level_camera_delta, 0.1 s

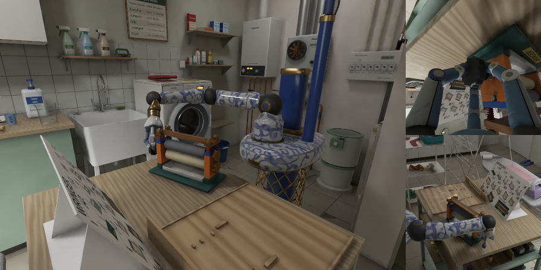R -220 360 926, 9 81 -59, 89 -33 -32, 25, tips 0 -17 148, 18 14 150, -18 13 149. Base. Camera 444, 0 30 95, 100 -1 0

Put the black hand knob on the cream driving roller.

R504500497500500500485t500510496i496495498m503495498 B500500500
